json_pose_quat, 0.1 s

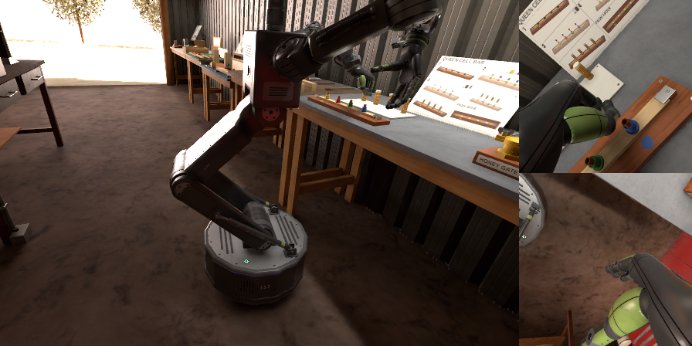R 288 -308 1010, -87 -17 -47, 50 -30 -81, 96, tips 15 -12 123, 21 106 124, 4 106 125, -13 107 122, -28 104 102. L 461 59 907, 11 -1 -99, -99 6 -11, 0, tips 35 -67 102, 21 -41 66, 5 -40 65, -10 -36 63, -22 -36 59. Base. Camera -233 -1052 1132, 19 87 -45, 98 -19 5
{"right": {"position": [0.288, -0.308, 1.010], "rotation": [0.242, -0.667, -0.540, 0.454], "gripper": 0.096, "thumb": [0.015, -0.012, 0.123], "index": [0.021, 0.106, 0.124], "middle": [0.004, 0.106, 0.125], "ring": [-0.013, 0.107, 0.122], "little": [-0.028, 0.104, 0.102]}, "left": {"position": [0.461, 0.059, 0.907], "rotation": [0.038, -0.684, 0.727, -0.041], "gripper": 0.000, "thumb": [0.035, -0.067, 0.102], "index": [0.021, -0.041, 0.066], "middle": [0.005, -0.040, 0.065], "ring": [-0.010, -0.036, 0.063], "little": [-0.022, -0.036, 0.059]}, "base": [0.000, 0.000, 0.000]}

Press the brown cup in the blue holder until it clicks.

{"right": {"rotation": [0.241, -0.667, -0.539, 0.454]}, "left": {"position": [0.461, 0.059, 0.902], "thumb": [0.035, -0.065, 0.102], "index": [0.021, -0.042, 0.063], "middle": [0.005, -0.040, 0.064], "ring": [-0.010, -0.037, 0.059], "little": [-0.021, -0.037, 0.055]}}
